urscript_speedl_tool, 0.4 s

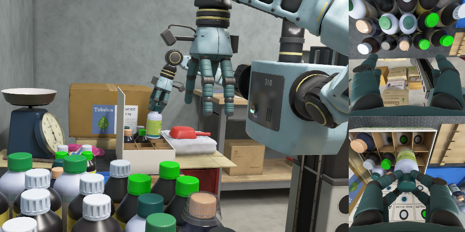R -65 236 1464, -29 95 -8, 24 -1 -97, 14, tips 19 -15 130, 19 14 130, -19 12 129, -19 -12 130. L 65 89 652, 0 100 0, -21 0 98, 112, tips 19 66 131, 19 -66 131, -19 -66 131, -19 66 131. Base. Camera 1226, 1 18 98, 100 -6 0

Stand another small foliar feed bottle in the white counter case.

speedl(in_tool([0.071, -0.135, 0.008, 0.00, 0.00, 0.00]), a=5) # right
rq_move(255) # right
set_thumb([0.000, 0.000, 0.000]) # right
set_index([0.000, 0.000, 0.000]) # right
set_middle([0.000, 0.000, 0.000]) # right
set_ring([0.000, 0.000, 0.000]) # right
speedl(in_tool([0.000, 0.001, 0.000, 0.00, 0.00, 0.00]), a=5) # left
rq_move(0) # left
set_thumb([0.000, 0.000, 0.000]) # left
set_index([0.000, 0.000, 0.000]) # left
set_middle([0.000, 0.000, 0.000]) # left
set_ring([0.000, 0.000, 0.000]) # left
set_base([0.000, 0.000, 0.000])
